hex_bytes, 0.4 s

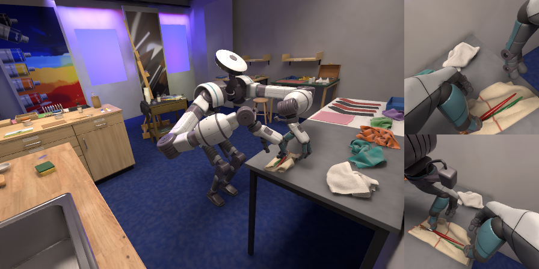R 324 495 824, 20 95 25, 76 1 -65, 40, tips 22 28 153, 30 88 155, 6 88 155. L 453 545 887, -15 97 18, -66 -23 72, 72, tips 22 -12 153, 30 -104 155, 5 -104 155. Base. Camera 1407, -3 41 91, 100 8 0

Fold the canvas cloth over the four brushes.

800800800800800800A878008008008008008008008008007F081B7C5794809806657800800800800800800800800800800800800
